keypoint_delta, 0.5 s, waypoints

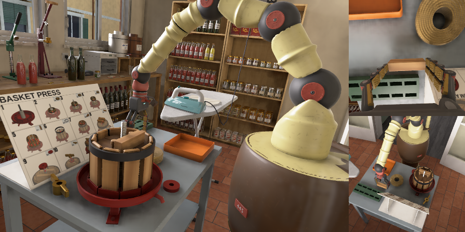R -132 407 1017, 0 100 0, -45 0 -89, 109. Base. Camera 460, 3 29 96, 99 -11 0

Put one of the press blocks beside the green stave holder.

R501503499495500493503501510 B500500500
